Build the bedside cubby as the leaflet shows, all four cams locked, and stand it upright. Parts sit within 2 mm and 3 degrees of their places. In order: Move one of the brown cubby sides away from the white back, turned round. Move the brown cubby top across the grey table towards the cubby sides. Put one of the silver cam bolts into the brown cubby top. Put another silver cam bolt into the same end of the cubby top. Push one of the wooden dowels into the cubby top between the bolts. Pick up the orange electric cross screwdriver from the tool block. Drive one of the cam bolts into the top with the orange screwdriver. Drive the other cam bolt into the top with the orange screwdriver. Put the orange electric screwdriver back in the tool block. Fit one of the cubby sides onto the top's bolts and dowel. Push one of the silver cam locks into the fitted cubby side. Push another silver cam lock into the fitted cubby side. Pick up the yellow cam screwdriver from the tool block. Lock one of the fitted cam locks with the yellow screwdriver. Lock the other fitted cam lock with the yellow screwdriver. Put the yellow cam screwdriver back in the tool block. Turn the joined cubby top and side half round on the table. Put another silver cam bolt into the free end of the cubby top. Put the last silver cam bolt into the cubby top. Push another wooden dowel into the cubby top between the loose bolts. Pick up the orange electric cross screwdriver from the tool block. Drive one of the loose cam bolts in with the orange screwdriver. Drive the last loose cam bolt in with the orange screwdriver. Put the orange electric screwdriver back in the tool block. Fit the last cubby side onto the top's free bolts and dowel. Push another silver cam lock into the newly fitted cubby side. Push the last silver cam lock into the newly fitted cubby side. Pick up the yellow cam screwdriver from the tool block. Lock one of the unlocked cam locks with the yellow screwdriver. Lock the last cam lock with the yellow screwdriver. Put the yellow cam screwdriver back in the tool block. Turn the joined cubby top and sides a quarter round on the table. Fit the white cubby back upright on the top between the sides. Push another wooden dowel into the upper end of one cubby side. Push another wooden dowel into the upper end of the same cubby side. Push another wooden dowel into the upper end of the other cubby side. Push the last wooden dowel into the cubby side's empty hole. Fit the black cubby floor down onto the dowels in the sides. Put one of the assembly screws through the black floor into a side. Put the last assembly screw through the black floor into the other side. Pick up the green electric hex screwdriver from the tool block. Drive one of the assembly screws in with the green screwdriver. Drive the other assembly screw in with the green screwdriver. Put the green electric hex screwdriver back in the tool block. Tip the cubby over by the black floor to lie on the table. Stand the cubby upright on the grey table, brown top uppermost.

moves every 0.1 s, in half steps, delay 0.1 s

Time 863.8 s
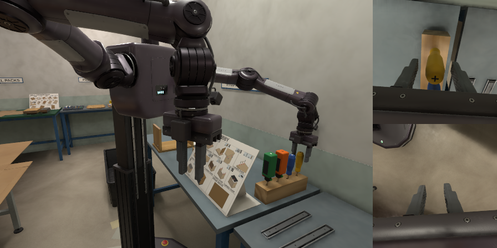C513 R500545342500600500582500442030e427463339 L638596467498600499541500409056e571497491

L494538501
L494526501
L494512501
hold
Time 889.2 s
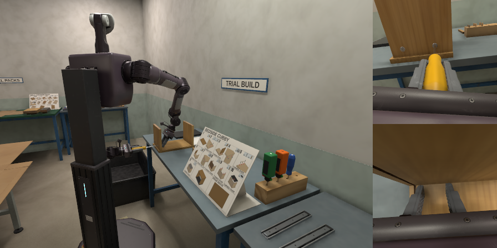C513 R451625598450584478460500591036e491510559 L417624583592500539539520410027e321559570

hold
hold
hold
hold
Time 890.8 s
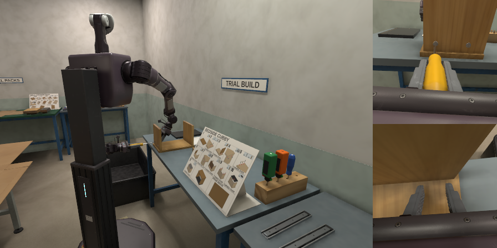C513 R443625620450584478460500592036e468516572 L407625605592500540540497408027e315556575

R500498496 L502496494412500462500
L502496496412500462500
L500496498412500462500
L500496498412500462500
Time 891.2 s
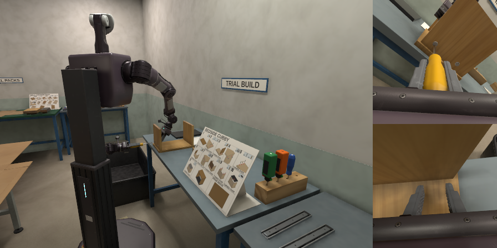C513 R444625620450584478460500592036e468517572 L408624604592500540529432433027e311556572

L500496496410500462500
L500496496410500462500e491500487
L500496498412500462500
L500496500412500462500
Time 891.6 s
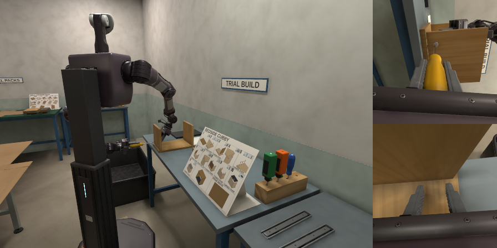C513 R443625620450584478460500592036e467517572 L408624604592501540504400494027e307556568

L498498500410500462500
L498496498410500460500
L498496500412500462500
L500496500412500462500
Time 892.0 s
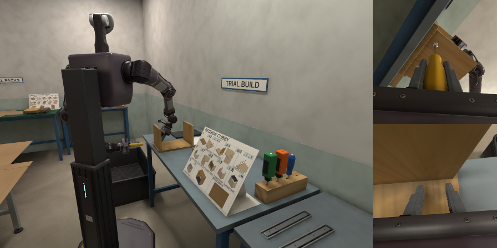C513 R443625620450584478460500592036e467517572 L408623604592500539476422557027e305556564

L500498502412500462500
L500498500414500463500
L500498500430500470500
L500498498449500479500
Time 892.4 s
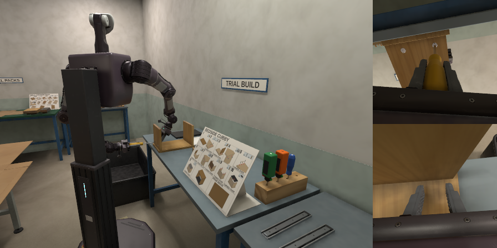C513 R444625620450584478460500592036e467517572 L408623605592500539462481590027e303556559

L500500498473500490500
hold
hold
hold
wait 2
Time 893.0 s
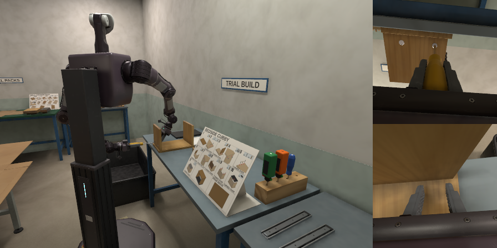C513 R443625620450584478460500592036e467517572 L408623605592501539461500592027e303556557

R500498494 L500498498500500498500
hold
hold
hold
R496496494 L506498498506500498500
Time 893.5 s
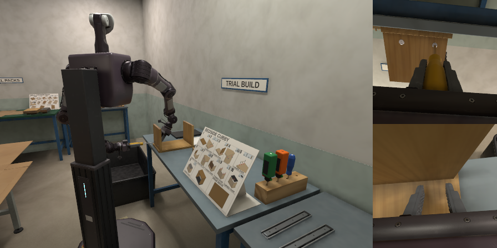C513 R444625620450584478460500592036e468517572 L408623605592500539461500592027e303556557

R490496493 L510500499512498497500
R490496493500502500500 L510500501
R490496493 L508498501504500500500
R490496493 L506498502
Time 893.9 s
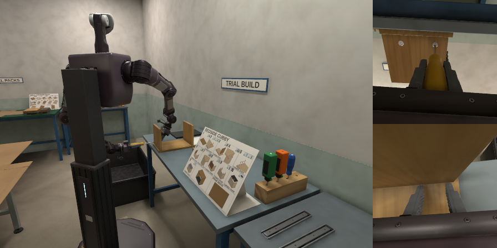C513 R442625619450584479461500592036e469516572 L409623605592497540460496592027e306558556

R492498494 L506498500
R494498494 L508498503
L510498501502500500500
L506498500512500505500
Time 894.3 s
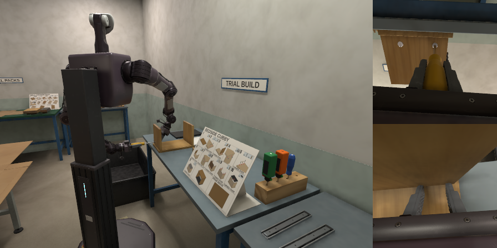C513 R441625619450584479461500592036e470515571 L410624606592497539460495592027e307558557

L506498498525500512500
R492498496500500502500 L506498500543500519500
L506498500557502524500
L506498500562502528500e506498532
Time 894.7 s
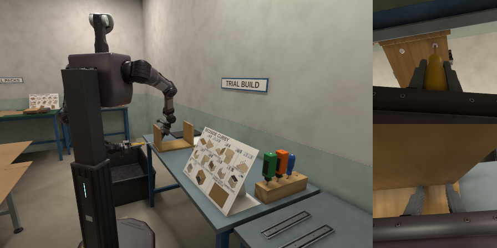C513 R441625619451584479461500592036e470515571 L410624606592497539462469587027e308558558

L506496498562500528500
L506498498562500528500
L506498500562502528500
L506498500562502528500
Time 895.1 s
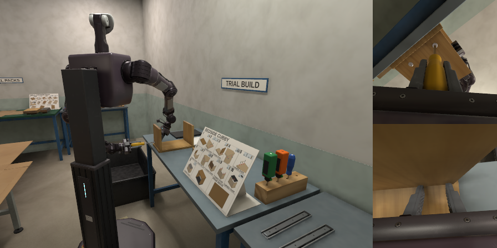C513 R441625619451584479461500592036e470515571 L410624606593498538473426562027e308557563

L506498498564502528500
L506498498564502528500
L506498498562502526500
L506498498562502526500
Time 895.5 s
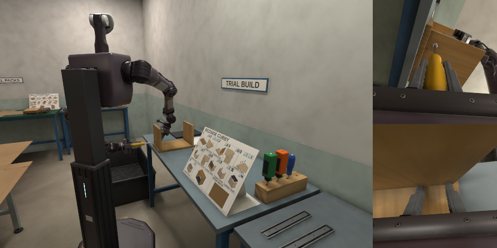C513 R441625619451584479461500592036e470515571 L410624606593499537493401514027e309556568

L506498498562500528500
L506498498562500528500
L506498500562502528500
L506498500562502528500
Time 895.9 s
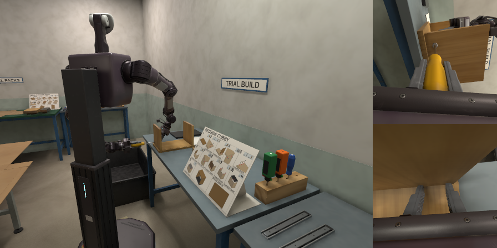C513 R441625619451584479461500592036e470515571 L410624606593501537514406468027e310555572

R494500494 L506498500562502528500
L506498498562502528500
L506500498560500526500e519498521
L506500498551500521500
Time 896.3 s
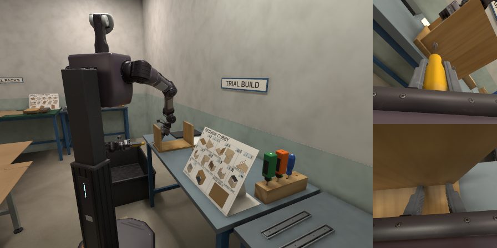C513 R441625619450584479461500592036e470515571 L410624606593502538529431434027e310555575

L506498500537502516500
L506498500519502509500
hold
hold
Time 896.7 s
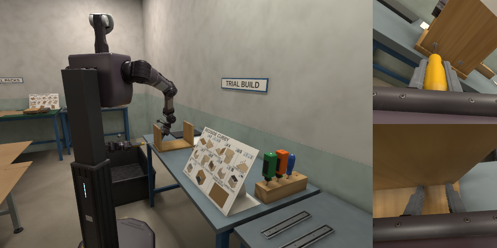C513 R441625619451584479461500592036e470515571 L410624606592502538534450420027e313555577

R487498491 L512498503
R483498489 L518498505500500502500
R481498489 L520498505504500504500
L520498505510500507500
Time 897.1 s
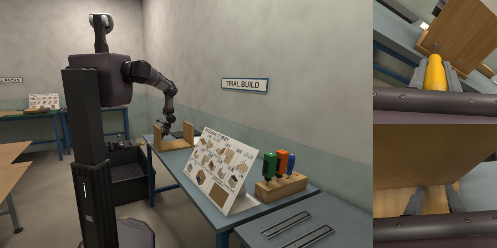C513 R441624619451585480461500592036e471515571 L410624606592502538534451420027e313555577

L520498505517500509500
L520498505521500511500
L520498505523500513500
L520498505525500514500
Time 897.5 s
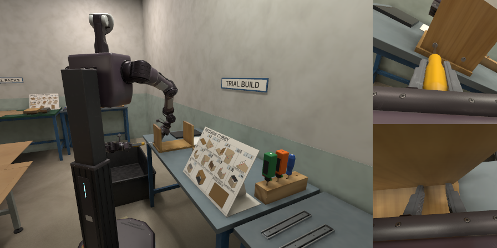C513 R441624619452585480461500592036e471515571 L410624606592502539537465414027e314555577

L520498505525502514500
L520498505523502513500
L520498505523500513500
L520498505525500514500
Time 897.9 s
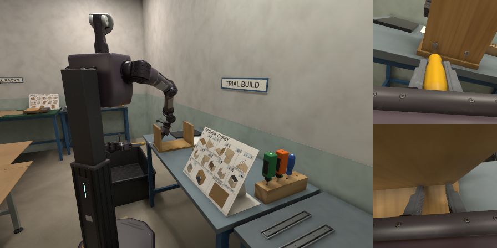C513 R441624619452585480461500592036e471514571 L410624606592502539539485409027e314555578

L520498505525500514500
L520498505525500514500
L520498505525502514500
L520498507527502514500
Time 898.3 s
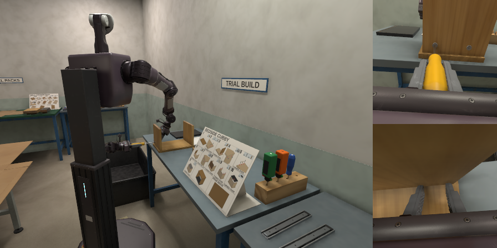C513 R441624619452585480461500592036e471514571 L410624606592502540540504408027e315555578

L520496505525500514500
L520496505517500511500
L520496505510502507500
hold
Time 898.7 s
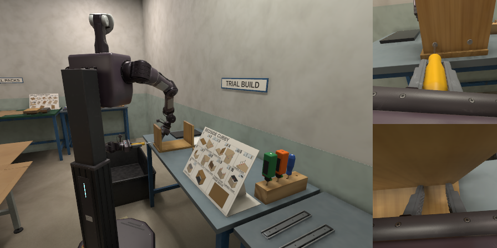C513 R442624619452585480462500592036e471514571 L411624606591503540539519410027e316554580

hold
hold
L518496505
hold
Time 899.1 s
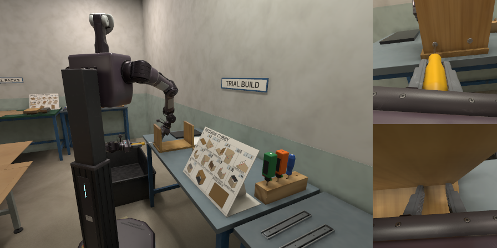C513 R442624619452585480462500592036e472514571 L411624606592503540539520410027e316554580

hold
hold
hold
hold
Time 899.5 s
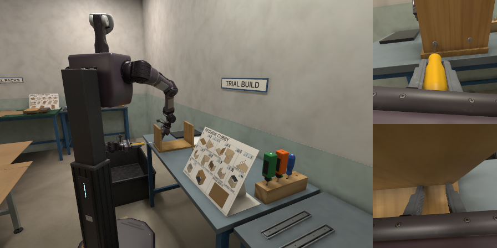C513 R442624619452585480462500592036e472514571 L411624606592504540539520410027e316554580

hold
hold
hold
hold
